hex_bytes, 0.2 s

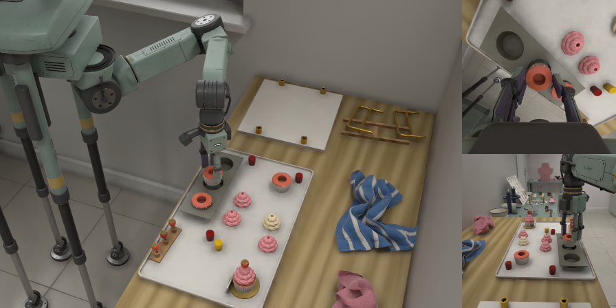R -44 1037 1070, 0 100 0, 35 0 -94, 50. Camera 1940, 0 68 74, 100 0 0

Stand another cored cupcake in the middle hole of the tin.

80080085D800800800950
